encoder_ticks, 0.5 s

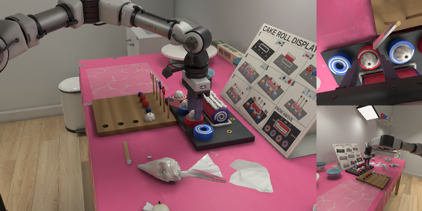R joints -43 99 102 92 -99 -78 -46, 790 -17 820, 0 0 -100, 2 100 0, 46. Torso joints 581. Base. Camera 455 -801 1280, 24 86 -46, 96 -28 -1
1557,3180,3207,3098,920,1163,1522,46,581,0,0,2048

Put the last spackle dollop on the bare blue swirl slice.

1444,3264,3124,3232,872,1143,1496,49,581,0,0,2048
